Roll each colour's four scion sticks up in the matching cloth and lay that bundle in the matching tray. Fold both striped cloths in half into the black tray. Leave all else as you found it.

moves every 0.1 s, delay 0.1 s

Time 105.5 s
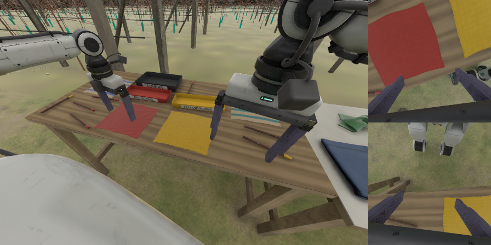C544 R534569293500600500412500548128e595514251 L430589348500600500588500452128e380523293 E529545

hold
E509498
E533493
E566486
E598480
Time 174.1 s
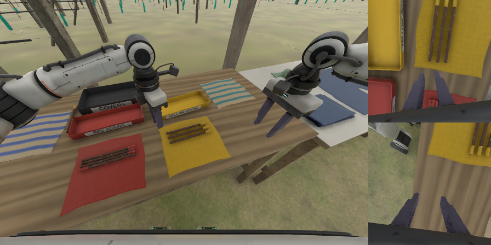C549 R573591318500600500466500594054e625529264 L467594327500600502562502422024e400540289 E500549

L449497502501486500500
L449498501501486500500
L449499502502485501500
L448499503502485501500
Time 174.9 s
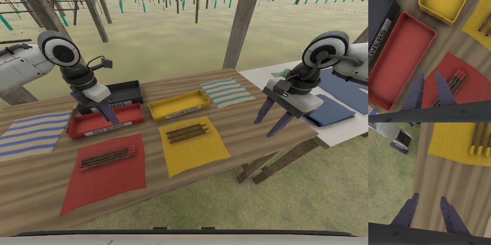C549 R573591319500600500466500594054e625529264 L422593329499600507590504456027e375539266 E500549

L450499506502486500500
L451500506502485500500
L452500507502485500500
L453500509503485500500
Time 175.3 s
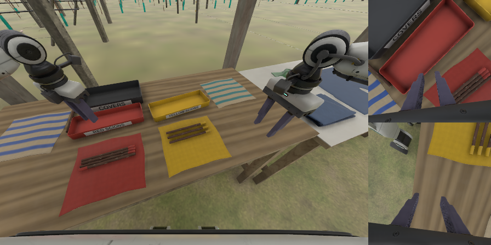C549 R573591319500600500466500594054e625529264 L399592332497600510597505478027e370539258 E500549

L452501513503485500500
L451502517504485499500
L450503519504485499500
L451504520504484500500
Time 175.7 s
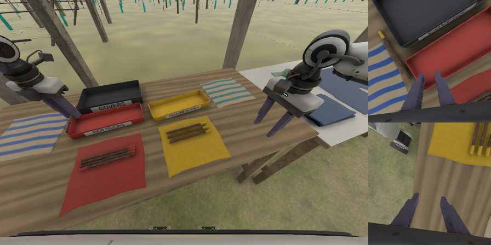C549 R573591319500600500466500594054e625528264 L375593339497599514600503504027e369539256 E500549

L457505521504484500500
L463506521505485500500
L472508517504486500500
L481511514503489500500
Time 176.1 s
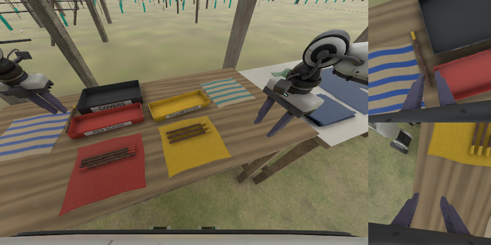C549 R573591319500600500466500594054e625528264 L359595347494598518597501525027e372540261 E500549

L489515512502492499500
L493518509501494499500
L497512505501497500500
hold
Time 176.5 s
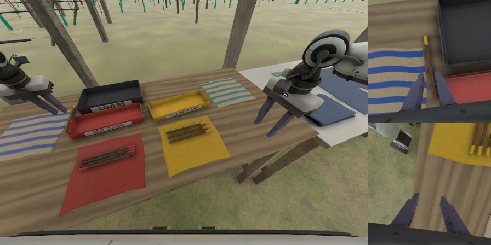C549 R573591318500600500466500594054e625528264 L354602351494598519593499536027e374542264 E500549

L501500500
hold
L500501501500500500497
L501508504
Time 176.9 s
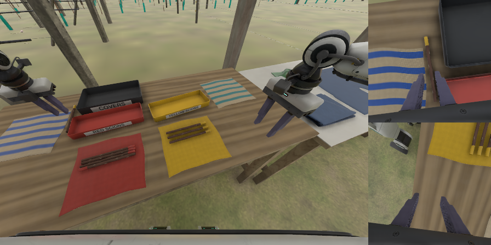C549 R573591319500600500466500594054e625528264 L355602351493598520593499536027e374542264 E500549

L503515507
L502517508500500500497
L500517507
L499515505
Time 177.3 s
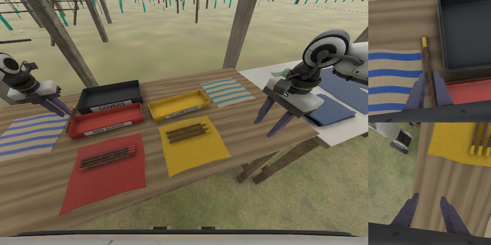C549 R573591319500600500466500594054e625528264 L355608354494598520593499536021e377545268 E500549

L498513503
L499511503
L500509502
L500505501
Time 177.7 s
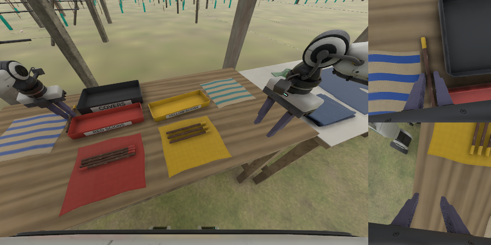C549 R573591319500600500466500594054e625528264 L355614355494598520593499536021e378547270 E500549

hold
hold
L500500500500500501496
Le499496500
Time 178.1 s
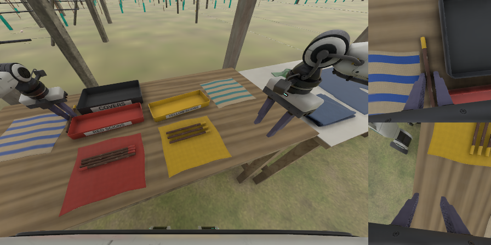C549 R573591319500600500466500594054e625528264 L355615356493598520593500536021e378547269 E500549

L500500500500500500500
L500500500500500499496
L500501500
L500500500500500500496
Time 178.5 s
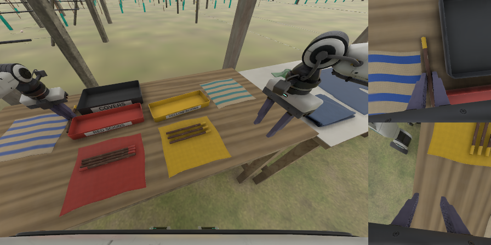C549 R573591319500600500466500594054e625529264 L355615356493598520593499536014e378546270 E500549

hold
L500500500500500500497
hold
hold
L500500500
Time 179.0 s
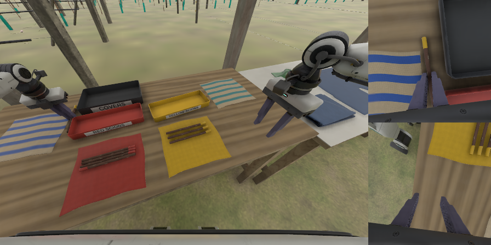C549 R573591319500600500466500594054e625529264 L355615356493598520593499536011e378546270 E500549

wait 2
L500492500
L500483499
L502475497500501500500
L505469495500502500500
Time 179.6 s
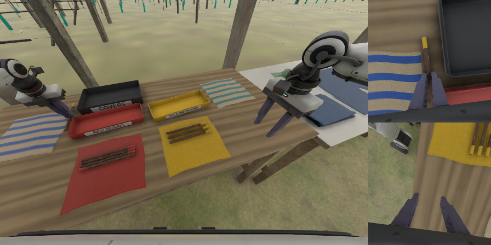C549 R573591319500600500466500594054e625529264 L355609355493598520594499535011e377544269 E500549

L513464490500504500500
L521464485500506500500
L527478483500510500500
L530493484499513500500
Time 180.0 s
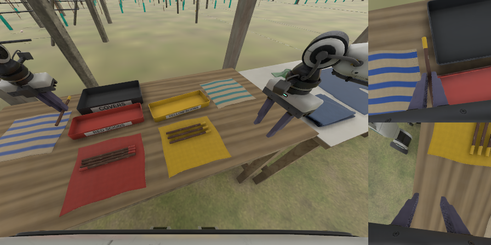C549 R573591319500600500466500594054e624529264 L363595350495598521597500526011e372540261 E500549

L534500485499515500500
L537501485500517499500
L540500486500517499500e494498488
L542500486499516499500e497498494
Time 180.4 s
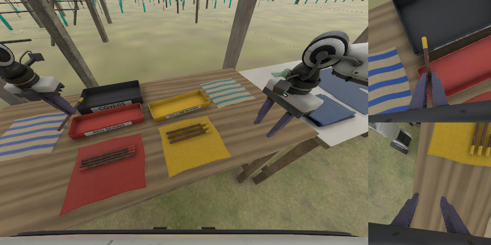C549 R573591319500600500466500594054e625529264 L380595343500598522600500502011e369540255 E500549

L544500487499516499500e499500498
L545501487499517500500e500500500
L546500487500517500500
L546500488500516499500
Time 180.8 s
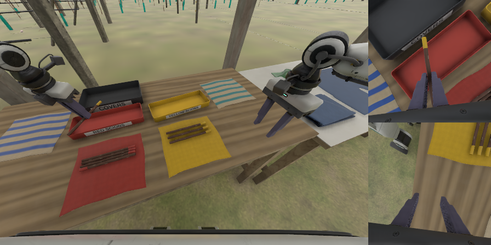C549 R573591319500600500466500594054e625529264 L402595336505598521596500474011e368541254 E500549

L546500489499516499500
L547500489499516499500
L547500489500515499500
L546501489500514500500
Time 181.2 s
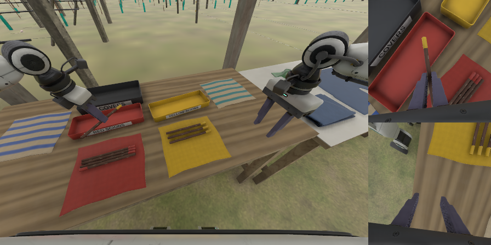C549 R573591319500600500466500594054e625529264 L420595332510598518589500454011e371542259 E500549

L547501489500514500500
L549501489500513499500e513501520
L550502489500512499500e517502523
L551503490499512500500e520503526
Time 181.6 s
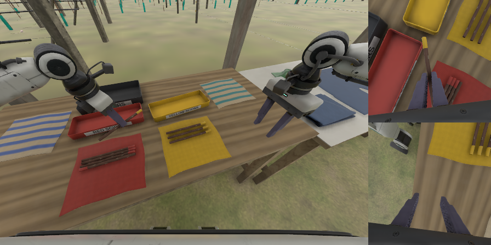C549 R573591319500600500466500594054e625529264 L442596327513598516578500437011e377544268 E500549

L551504490500512500500e523502527
L551505490500512499500
L551505491500512499500
L551506491500512500500
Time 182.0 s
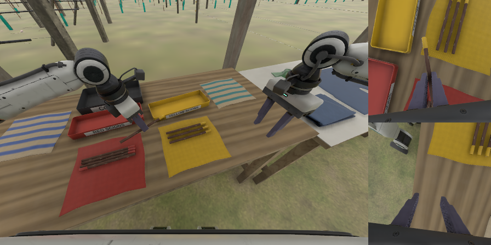C549 R573591319500600500466500594054e625529264 L465597323516598513565500424011e388545280 E500549

L550507492500512500500
L548507494500513499500
L546507495500513499500
L544508496500512499500
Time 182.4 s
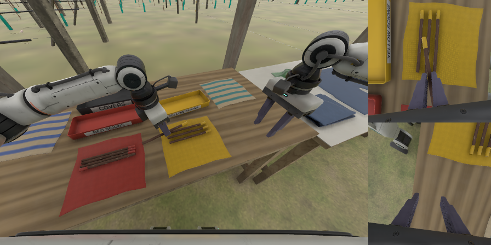C549 R573591319500600500466500594054e625529264 L486601320518598510549500413011e404548290 E500549

L543510499500510500500
L542512500500508500500e534504512
L538516500500506499500e532504509
L531518501501505499500
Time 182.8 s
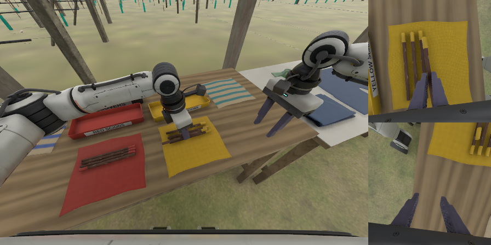C549 R573591319500600500466500594054e624529264 L504607319519598506537499407011e419550296 E500549

L518517501501503499500
L506514500
L500511500
L499509500
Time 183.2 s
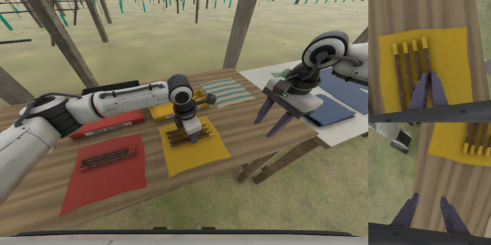C549 R573591319500600500466500594054e625529264 L509613320520598507534499406011e423553296 E500549

L500505500
hold
hold
L500500500500501500507
hold
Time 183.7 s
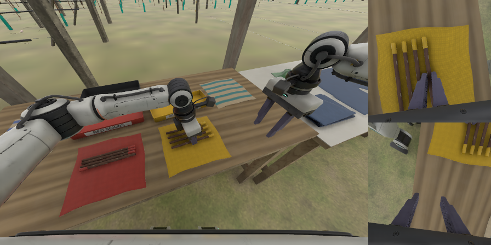C549 R573591319500600500466500594054e625529264 L509614320520598507534499406011e423554296 E500549

hold
hold
hold
hold
L500489500
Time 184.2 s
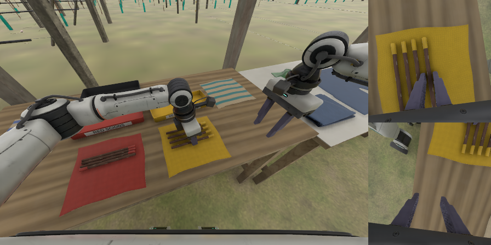C549 R573591319500600500466500594054e625529264 L509615320520598507533499406018e423554296 E500549

L500480500500500501519
L499483500499500502500
L498491501498500504540
L497496504498500506536
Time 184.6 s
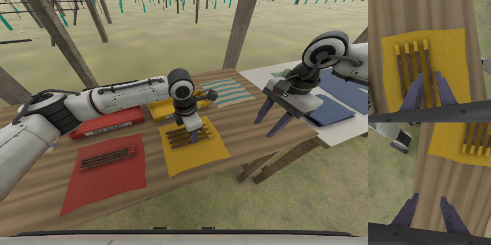C549 R573591319500600500466500594054e625529264 L509608320516599505533499406062e425550297 E500549

L497497507498500508540
L496498508498500508529
L496499508497500508527
L496499509498500507500
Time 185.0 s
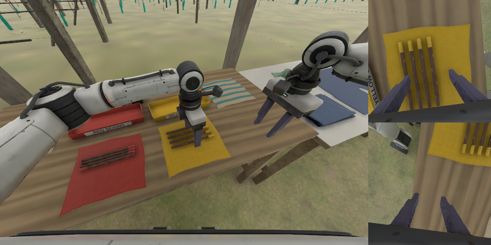C549 R573591319500600500466500594054e625529264 L507607323505600501533500406114e433546299 E500549

L496500508499500505500
L496503508499500503500
L496506509
L498509507
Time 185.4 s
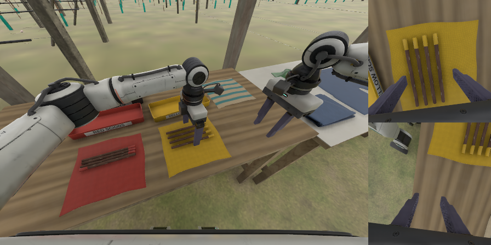C549 R573591319500600500466500594054e625529264 L505608327500600500533500406114e436546299 E500549

L499510505
L499509503
L500509501
L500510500
